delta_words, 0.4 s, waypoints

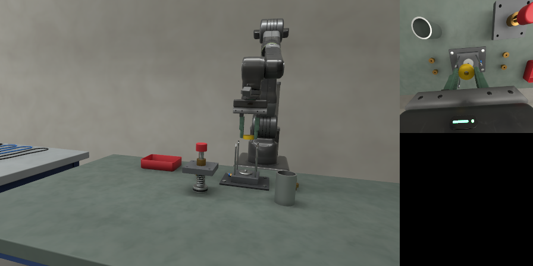R 172 119 835, 0 100 -1, -97 0 26, 36. Base. Camera 300, 0 14 99, 100 -3 0

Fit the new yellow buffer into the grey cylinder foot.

R down 60 away 30 tipaway 0 close 8 B500500500
